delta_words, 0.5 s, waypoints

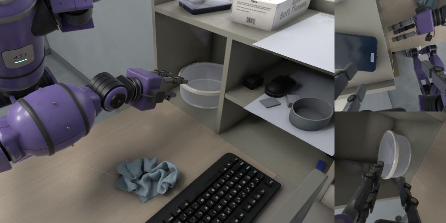R 6 424 655, 59 41 70, -26 91 -31, 40. L 3 166 726, 0 100 0, -75 0 -66, 128. Camera 545, -1 62 78, 100 2 0

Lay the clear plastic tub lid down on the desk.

R right 39 down 51 away 48 tipaway 11 cw 5 tipright 11 L right 0
